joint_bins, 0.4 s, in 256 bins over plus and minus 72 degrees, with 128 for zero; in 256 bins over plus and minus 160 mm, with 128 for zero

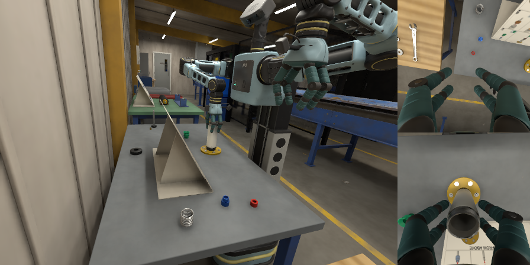R joints 92 14 -108 129 -100 75 -156, 241 -1 130, 0 0 -100, -3 100 0, 51, tips 19 -33 131, 19 33 131, -19 33 131, -19 -33 131. L joints 72 130 -53 122 -68 102 -80, 220 498 352, 0 0 -100, 21 -98 0, 41, tips 19 28 131, 19 -29 131, -19 -28 131, -19 28 131. Torso joints 705. Base. Camera 549 858 401, -25 -92 -31, -97 24 6

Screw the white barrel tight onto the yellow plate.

128 128 128 128 128 128 129 48 128 135 128 128 119 128 128 119 128 128 137 128 128 128 128 128 128 128 128 92 128 128 128 128 128 128 128 128 128 128 128 128 128 128 128 128
